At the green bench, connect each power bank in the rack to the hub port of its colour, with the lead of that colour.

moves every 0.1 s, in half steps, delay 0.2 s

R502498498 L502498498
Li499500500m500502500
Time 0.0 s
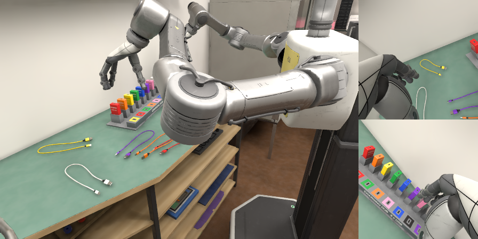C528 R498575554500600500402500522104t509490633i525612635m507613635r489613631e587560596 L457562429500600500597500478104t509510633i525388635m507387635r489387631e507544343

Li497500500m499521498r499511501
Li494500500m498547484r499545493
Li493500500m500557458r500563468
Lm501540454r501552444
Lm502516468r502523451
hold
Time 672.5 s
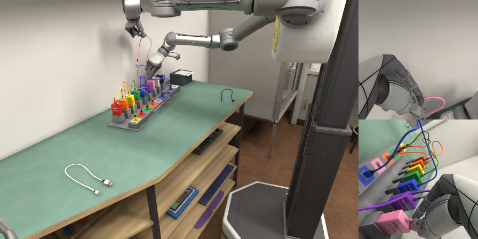C528 R454606582451587506464486408000t517542633i518557636m507548567r489546560e572560596 L450549579538582542574500433000t519453624i520443625m507452568r489454560e492503461

Rt504536481 Lt505467478
Rt504536481 Lt505467478
R502498498501500504500t504536481 Lt505467478
R501498496504500512500t504536481 Lt505467478
R505500495507500519500t504536481 Lt505467478
R509502494510500525500t504536481 L505498495t505467478
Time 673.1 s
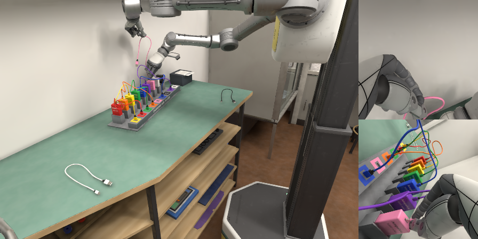C528 R454606582451587506464486408000t517542633i518557635m507548567r489546560e572560596 L450549579538582542574500433000t519453624i520443625m507452568r489454560e492503461

R509502494513500528500t504536481 L507498495t505466478
R509502492513500528500t504536481 L507498493t505466478
R509504492510500525500t504536481 Lt505467478
R507504495508500521500t504536481 L505500495t505467478
R505504495504500513500t504536481 Lt505467478e502502510
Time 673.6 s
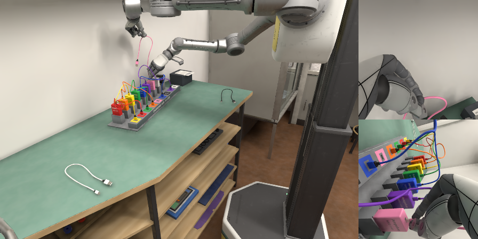C528 R455606582433573513467486407000t517542633i518557635m507548567r489546560e582568596 L451549579538582542574500433000t519453624i520443625m507452568r489454560e492503460

R503504495503500506500t504536481 L505500495t505466478
Rt504536481 Lt505466478
Rt504536481 Lt505467478
Rt504536481 Lt505467478
Rt504536481 Lt505467478
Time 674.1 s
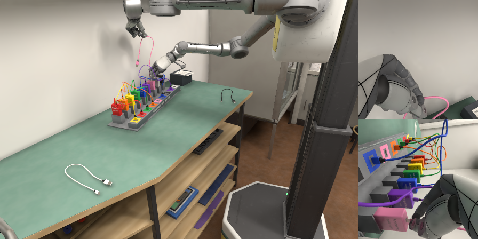C528 R456606582426565516468487406000t517542633i518557636m507548567r489546560e587572595 L451549578538582542574500433000t519453624i520443625m507452568r489454560e492503460

Rt504536481 Lt505466478
R502504498500496500500t504536481 Lt505466478
R502504498500490500500t504536481 Lt505467478
R501504496500498498500t504536481 Lt505467478
R499506494500510498500t504536481 Lt505467478
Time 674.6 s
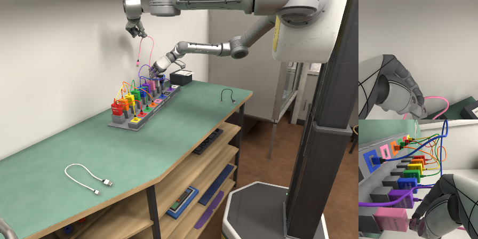C528 R456606582425565515469487406000t517542633i518557636m507548567r489546560e587571595 L451549578538582542574500433000t519453624i520443625m507452568r489454560e492503460

R499508496500504498500t504536481 Lt505466478
R502510498499490496500t504536481 Lt505466478
R502512498t504536481 Lt505467478
R499512496500500498500t504536481 Lt505467478
R499512496t504536481 Lt505467478
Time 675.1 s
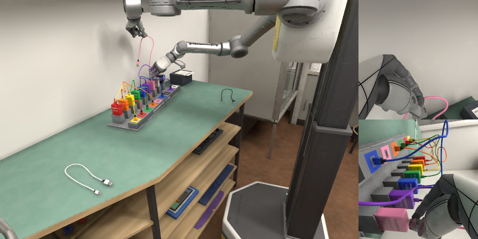C528 R456607582426565515470487406000t517542633i518557635m507548567r489546560e586570596 L452549578538582542574500433000t519453624i520443625m507452568r489454560e492503460

Rt504536481e494496499 Lt505466478
Rt504536481 Lt505466478
Rt504536481 Lt505467478
Rt504536481 Lt505467478
Rt504536481 Lt505467478
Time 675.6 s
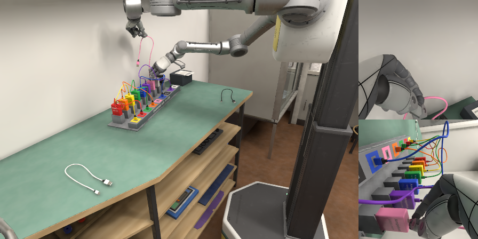C528 R456607582426566514471487405000t517542633i518557635m507548567r489546560e585569596 L452549578538582542574500433000t519453624i520443625m507452568r489454560e492503460

Rt504536481 Lt505467478
Rt504536481 L500498498t505466478
Rt504536481 Lt505466478
Rt504536481 Lt505467478
Rt504536481 Lt505467478
Rt504536481 Lt505467478
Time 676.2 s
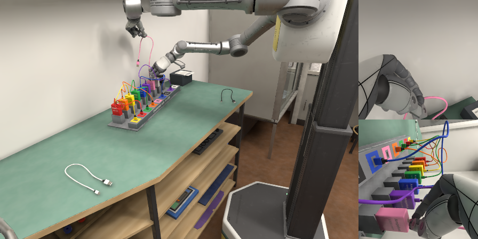C528 R456607582426566514471487405000t517542633i518557635m507548567r489546560e585569596 L451549579538582542574500433000t519453624i520443625m507452568r489454560e492503461

R502512498498498498500t504536481 Lt505466478
R502514498495494497500t504536481 Lt505466478
R502516498495492495500t504536481 Lt505467478
R502518498495494495500t504536481 Lt505467478
R500516498t504536481 Lt505467478
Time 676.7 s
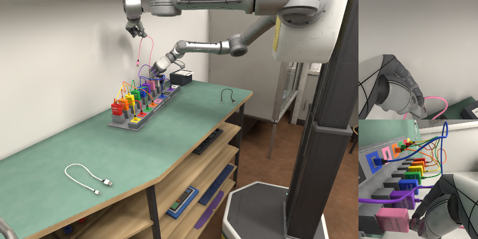C528 R456607582426566511473486405000t517542633i518557635m507548567r489546560e585569596 L451549579538582542574500433000t519453624i520443625m507452568r489454560e492503461

Rt504536481 Lt505467478
R501514496498500498500t504535481 Lt505467478
Rt504535481 Lt505466478
Rt504536481 Lt505466478
R501514496500500498500t504535482 Lt505467478
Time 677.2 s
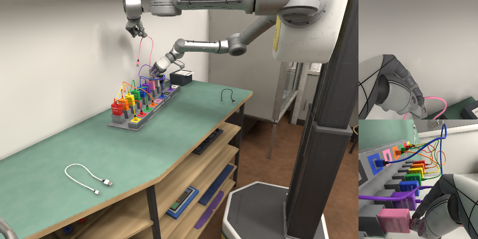C528 R456608582426567508475484405000t517542633i518557636m507548567r489546560e584568597 L451549578538582542574501433000t519453624i520443625m507452568r489454560e492503461

R501508494502502498500t504535482 Lt505467478
R501504494504502497500t504534483i508464479m500500501 Lt505467478
R501502494t502522491i504477489m500500503r500499504 Lt505467478
R501500496502500500500t500506498i501494497m500497507r500497508 Lt505466478
R501500496t499495501i499507500m500499510r500499508 Lt505466478
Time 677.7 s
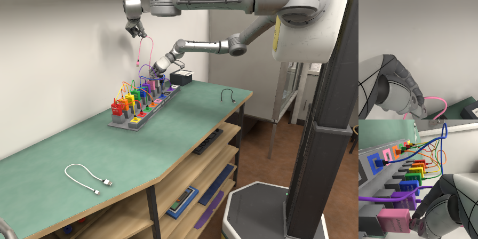C528 R456608582427567510474485405000t517542633i518557636m507548568r489546560e584568597 L451549579538582542574500433000t519453624i520443625m507452568r489454560e492503461

Rt498490501i497512500m500499508r500499506 L503498495t505467478
Rt498488500i498514499m500500502r500499504 Lt505467478
Rt499492500i499508500m500500502 Lt505467478
Rt500498500i500502500 Lt505467478
Lt505466478
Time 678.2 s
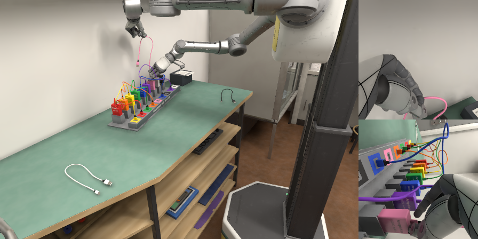C528 R456608581427567510474486405008t516533634i516568635m507547578r489544570e585568597 L451549579538582542574500433000t519453624i520443625m507452568r489454560e492503460

Lt505466478
Rt500501500 Lt505467478
Lt505467478
Lt505467478
Lt505467478
Lt505466478
R501496496 L505496495t505466478
Lt505467478
Lt505467478
Lt505467478
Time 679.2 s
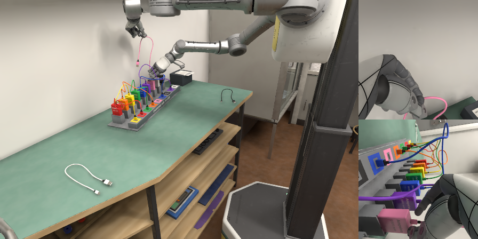C528 R456608581427567510474486405011t515531634i517570635m507547580r489543571e585568597 L451549579538582542574500433000t519453624i520443625m507452568r489454560e492503460

Lt505467478
R504496497 Lt505466478
R508492497 Lt505466478
R513488494 L505498495t505467478
R525482490 Lt505467478
R534474486 Lt505467478
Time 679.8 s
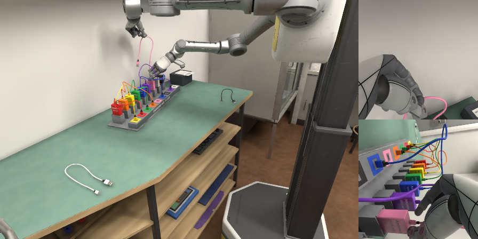C528 R456607581427567510474486404011t515531634i517570635m507547580r489543571e585568597 L451549579538582542574500433000t519453624i520443625m507452568r489454560e492503460

R545462480502504502500 L507498495t505467478
R557454475505506503500 L513498492t505466478
R564448467507508505500 L520498489t505466478
R564444459509510507500 L526500488t505467478
R557440452509512507500e527516493 L534502484t505467478e493492483
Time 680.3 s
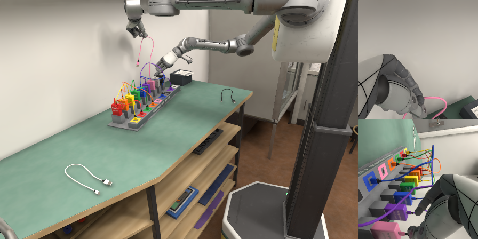C528 R466599578427566514471488405011t515531634i517570635m507547580r489543571e596570601 L452549578538582542574500433000t519453624i520443625m507452568r489454560e491502459

R546438448511514508500e522544462 L541504481t505467478e492490477
R529434445511514508500e499554441 L547506480t505467478e492492473
R512430439511514508500 L553506479t505467478
R500432439511514508500 L551506479t505467478
R495440444511512506500 L547506480500502498500t505467478
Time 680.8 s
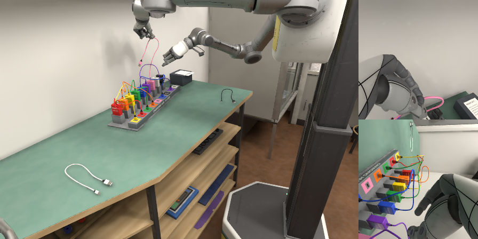C528 R480581564425559530460495408011t515531634i517570635m507547580r489543571e606580594 L463551574537582542574501433000t519453624i520443625m507452568r489454560e489499451

R495456458509508505500 L540506483t505467478
R497470472505506503500 L535504488t505467478
R500484486 L525500492t505467478
L517500493t505467478
L511500494t505467478
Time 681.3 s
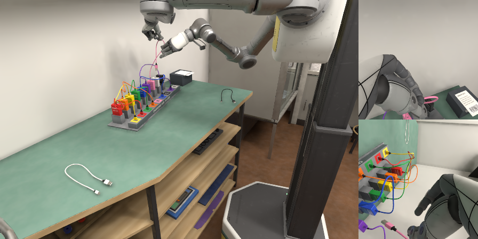C528 R479568554426553540452500412011t515531634i517570635m507547580r489543571e596584585 L474552571538582542574500433000t519453624i520443625m507452568r489454560e487500444

Lt505467478
Lt505467478
L502498498t505467478
Lt505467478
Lt505467478
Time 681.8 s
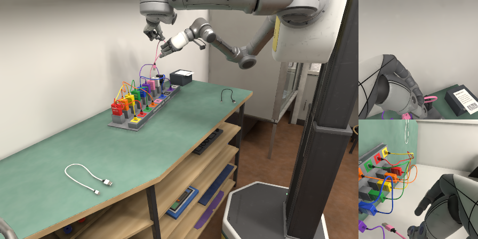C528 R479568554425553540452500412011t515531634i517570635m507547580r489543571e595584584 L475553570538582542574500433000t519453624i520443625m507452568r489454560e487501443

Lt505467478
L502498500t505467478
Lt505467478
Lt505467478
Lt505467478
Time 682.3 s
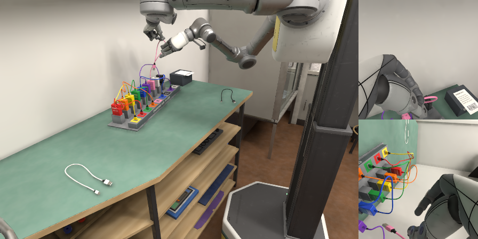C528 R479568554425553540452500412011t515531634i517570635m507547580r489543571e595584584 L475553570539582542574500433000t519453624i520443625m507452568r489454560e487501443

Lt505467478
Lt505467478
Lt505467478
Lt505467478
Lt505467478
Lt505467478
R502498498500498502500 Lt505467478
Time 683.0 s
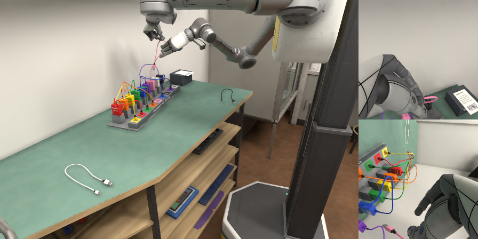C528 R479568554425553540452500412011t515531634i517570635m507547580r489543571e595584584 L475553570539582542574500433000t519453624i520443625m507452568r489454560e487501443

R500502502501494504500 Lt505467478
R501508506499490508500 Lt505467478
R500516512498482514500 Lt505467478
R501522516497476521500 Lt505467478
R501524520496472523500 Lt505467478
R499526520496472523500 Lt505467478
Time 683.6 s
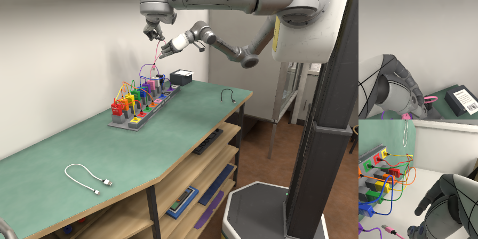C528 R478570555419548534460497408011t515531634i517570635m507547580r489543571e600583588 L475553570539582542574500433000t519453624i520443625m507452568r489454560e487501443

R499528518496470525500 Lt505467478
R498526514496470523500 Lt505467478
R498518512497476517500 Lt505467478
R495514505498482512500 Lt505467478
R494514503498486512500 Lt505467478
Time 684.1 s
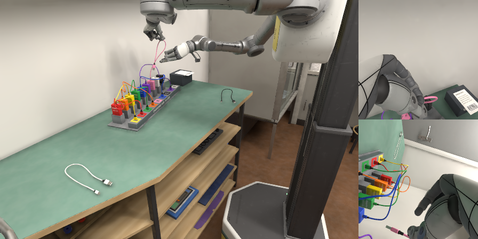C528 R477576559406531511485488402011t515532634i517570635m507547580r489543571e611569606 L475553571538582542574500433000t519453624i520443625m507452568r489454560e487501443

R493514519498490511500 Lt505467478
R486512525499490508500 Lt505467478
R477508508501490506500 Lt505467478
R471508495501494504500 Lt505467478
R470506491 Lt505467478
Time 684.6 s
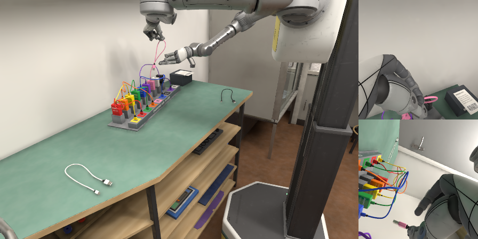C528 R474581564402518496501484401011t515532634i517570635m507547580r489543571e597537621 L475553570538582542574500433000t519453624i520443625m507452568r489454560e487501443

R479502493 Lt505467478
R489500494 Lt505467478
Lt505467478
Lt505467478
Lt505467478
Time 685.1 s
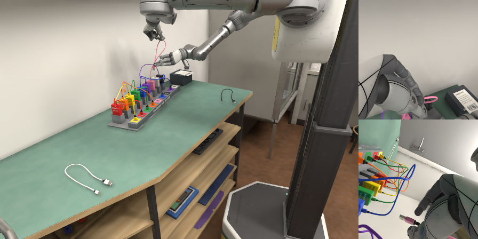C528 R467582563402516493504485401011t515532634i517570635m507547580r489543571e590536619 L475553571539582542574500433000t519453624i520443625m507452568r489454560e487501443

Lt505467478
R499498496499498496500 Lt505467478
R494500499499498492500 Lt505467478
R492498499 Lt505467478
R497498496500500498500 Lt505467478
Lt505467478
